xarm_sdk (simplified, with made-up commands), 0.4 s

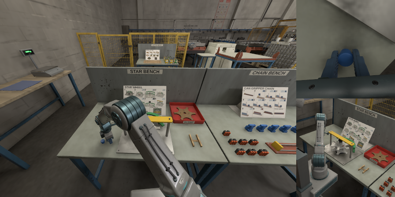R 467 396 19, 0 1 -100, -87 -49 0, 25. Base. Camera 12 145 688, 83 -6 -56, -7 -100 0
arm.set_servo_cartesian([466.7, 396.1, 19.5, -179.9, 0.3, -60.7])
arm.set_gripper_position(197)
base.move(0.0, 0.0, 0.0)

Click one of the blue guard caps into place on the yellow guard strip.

arm.set_servo_cartesian([468.9, 393.2, 101.5, -179.9, 0.3, -60.7])
arm.set_gripper_position(111)
